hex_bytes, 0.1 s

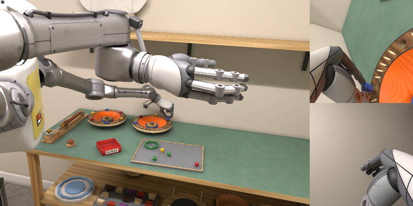R 140 112 507, 97 0 25, 25 13 -96, 104, tips 9 -10 133, 25 112 135, 7 113 135, -11 113 131. L 115 671 1589, 21 86 47, -94 4 35, 7, tips 16 -34 134, 17 -66 136, 7 -49 67, -11 -46 60. Base. Camera 749, 1 34 94, 100 -4 0

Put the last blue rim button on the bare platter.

800800800800800800000800800800800800800800800800800800800800800800800800800FFF800800800800800800800800800800800800800800800
